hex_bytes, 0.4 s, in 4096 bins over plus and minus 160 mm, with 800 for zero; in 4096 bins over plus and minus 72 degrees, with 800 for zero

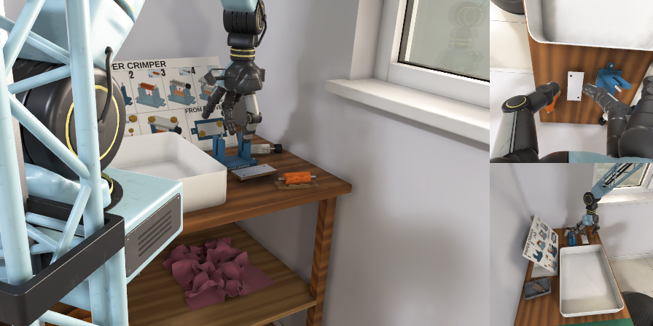R 1 371 1183, 0 100 -1, -53 0 85, 42, tips 0 -34 176, 30 124 157, 0 32 178, -30 124 157. Camera 522, 2 36 93, 100 -4 0

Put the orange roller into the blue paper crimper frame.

3FC5E9928803801908B94800800800800800800800800800800800800
